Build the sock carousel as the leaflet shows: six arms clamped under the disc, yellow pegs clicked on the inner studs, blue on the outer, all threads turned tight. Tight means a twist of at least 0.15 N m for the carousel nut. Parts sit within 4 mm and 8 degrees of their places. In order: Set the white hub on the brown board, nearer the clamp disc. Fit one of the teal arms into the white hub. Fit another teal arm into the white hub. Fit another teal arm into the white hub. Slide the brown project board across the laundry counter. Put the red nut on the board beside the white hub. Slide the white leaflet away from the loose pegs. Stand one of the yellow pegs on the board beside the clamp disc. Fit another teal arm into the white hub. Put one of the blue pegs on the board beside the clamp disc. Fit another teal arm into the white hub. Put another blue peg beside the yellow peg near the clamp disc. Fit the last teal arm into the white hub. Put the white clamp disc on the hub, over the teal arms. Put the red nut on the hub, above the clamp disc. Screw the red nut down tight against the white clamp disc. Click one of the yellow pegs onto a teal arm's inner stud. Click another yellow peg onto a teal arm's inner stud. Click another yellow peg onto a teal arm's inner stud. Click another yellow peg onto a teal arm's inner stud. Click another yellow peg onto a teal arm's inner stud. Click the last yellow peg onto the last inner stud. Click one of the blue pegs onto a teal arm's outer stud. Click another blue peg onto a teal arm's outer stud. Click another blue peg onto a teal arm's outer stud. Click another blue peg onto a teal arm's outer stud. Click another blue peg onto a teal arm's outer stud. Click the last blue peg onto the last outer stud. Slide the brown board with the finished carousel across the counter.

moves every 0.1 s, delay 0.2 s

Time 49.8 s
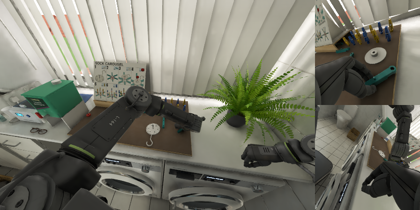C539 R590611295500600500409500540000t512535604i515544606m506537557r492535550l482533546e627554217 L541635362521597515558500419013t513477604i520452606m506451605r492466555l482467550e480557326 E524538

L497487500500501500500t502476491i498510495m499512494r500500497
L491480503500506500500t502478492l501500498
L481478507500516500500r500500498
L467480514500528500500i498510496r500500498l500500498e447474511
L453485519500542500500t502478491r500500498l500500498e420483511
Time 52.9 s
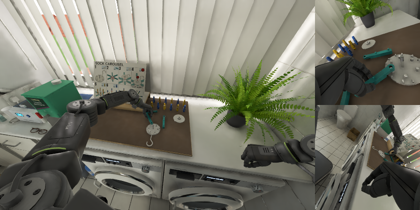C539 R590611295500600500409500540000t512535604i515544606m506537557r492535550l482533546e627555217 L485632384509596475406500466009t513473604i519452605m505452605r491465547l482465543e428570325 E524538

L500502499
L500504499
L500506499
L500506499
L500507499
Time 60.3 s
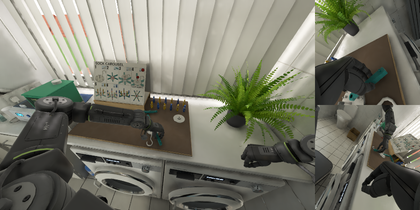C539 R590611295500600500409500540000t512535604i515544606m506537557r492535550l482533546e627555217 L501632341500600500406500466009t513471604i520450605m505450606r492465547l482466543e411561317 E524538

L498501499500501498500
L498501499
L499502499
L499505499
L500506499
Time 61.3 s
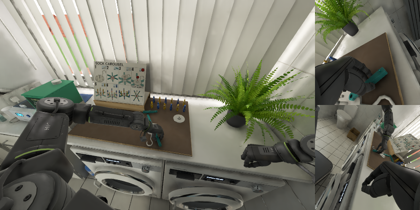C539 R590611295500600500409500540000t512535604i515544606m506537557r492535550l482533546e627555217 L501635341502600500406502467009t513471604i520450605m505450606r492465547l482466543e411562317 E524538

L499499499
hold
hold
hold
hold
hold
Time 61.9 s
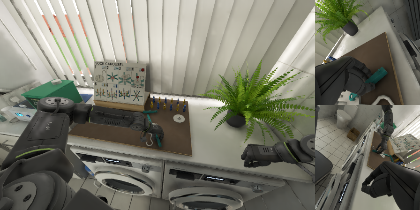C539 R590611295500600500409500540000t512535604i515544606m506537557r492535550l482533546e627555217 L501636341502600500406502467008t513471604i520450605m505450605r492464547l482465542e412562318 E524538

hold
hold
L500500499499501501500
L500501499
L500503499
hold
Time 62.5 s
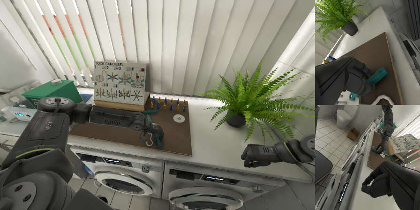C539 R590611295500600500409500540000t512535604i515544606m506537557r492535550l482533546e627555217 L501636341502600499406501467008t513471605i520450605m505450605r492464547l482465542e412562318 E524538

hold
L500499499
hold
hold
hold
hold
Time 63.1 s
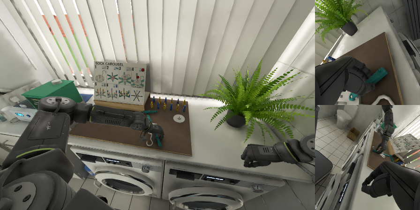C538 R590611295500600500409500540000t512535604i515544606m506537557r492535550l482533546e627555217 L501636341501600499405501468008t513472605i520451605m505451605r492464547l482465542e412562318 E524538

Rt501504499 L499500499
R496499491 Lt501487496i498506498m500506498
R489500474 Lt500499500i500501500m500501500
R482500458 Lt500501500i500499500m500499500
R477500448i500496498 Lt500501500i500499500m500499500
R478499452 Lt500501500i500498500m500498500
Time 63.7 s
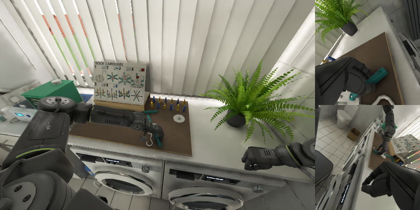C539 R588611291500600500409500540000t512535604i515544606m506537557r492535550l482533546e627555214 L501636341501600499405501468011t513473605i520450605m505450606r492464547l482465542e412562318 E524538

R485499468 Lt500502500i500497500m500497500
L500495499t500507499i500493499m500493499r500501502l500500502
R497500494 L500484500t500506500i500495500r500502505l500501502
R499500498i500497499 L500471500t500504500r500501504l501502505
Rt500503499 L500460500t500501500m500499500l500501503
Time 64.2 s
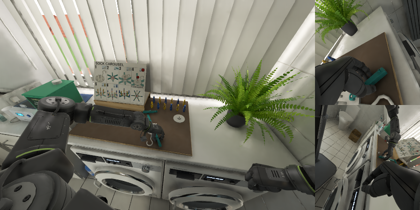C538 R583611277500600500409500541000t512535604i515544605m506537557r492535550l482533546e627556201 L501635341501600499405501468021t513478605i520444605m505444605r492465548l481465543e412562318 E524538

L499462498r500500502l501502503
L499473498l501501502
Lr500500502l501501502
hold
Lr500500502
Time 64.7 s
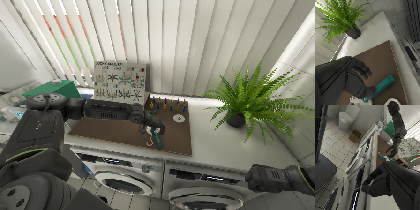C538 R582611277500600500409500540000t512535604i514544605m506537557r492535550l482533546e627556201 L501623341501600499405501468025t513480604i520442605m505442605r492466552l482468548e409557317 E524538

hold
Lr500500502l500499501
B500506504
B500517511
B500530519
L494501502 B499541526
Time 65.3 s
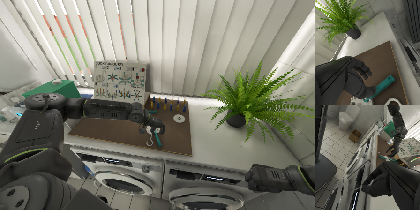C538 R582612277500600500409500540000t512535604i514544605m506537557r492535550l482533546e626556201 L500622341501600499405500468025t513480604i520442605m505442605r492466555l482467550e408557317 E524538

B498551531
B498557535
B498559537
B498558537
B498554534
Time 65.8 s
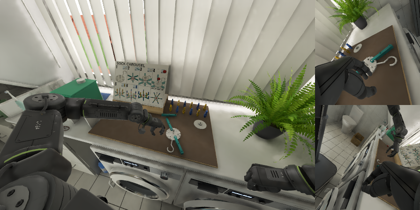C539 R582611277500600500409500540000t512535604i514544605m506537557r492535550l482533546e626556200 L500622341501600498405501468025t513480604i520442605m505442605r492466556l482467550e409557316 E524538

B499548530
B499539525
B500528518
B500515509
hold
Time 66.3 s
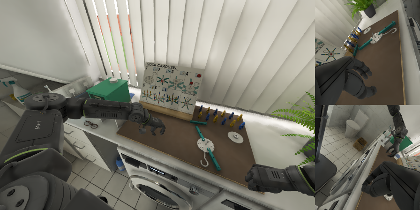C539 R583611277501600500409501540000t512535604i514544605m506537557r492535550l482533546e628556200 L501622341502600498405501468025t513480604i520442605m505442605r492466556l482467550e411557315 E524538

hold
hold
hold
hold
hold
